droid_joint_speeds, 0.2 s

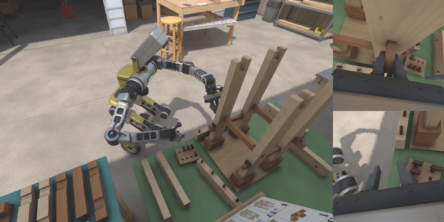R joints 20 76 -31 113 -72 50 -51, 419 -247 158, 32 66 -68, 91 -41 2, 39. L joints 90 -1 -71 55 72 -64 10, 621 -118 322, 47 -47 -74, -71 -70 0, 19. Torso joints 95. Base. Camera 558 -932 1077, -23 67 -71, 95 32 -1

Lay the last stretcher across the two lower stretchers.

[0.00, 0.00, 0.00, 0.00, 0.00, 0.00, 0.00, 0.65, 0.03, -0.17, 0.02, -0.29, 0.02, 0.04, -0.14, 1.00, 0.000, 0.000, 0.000, 0.00]
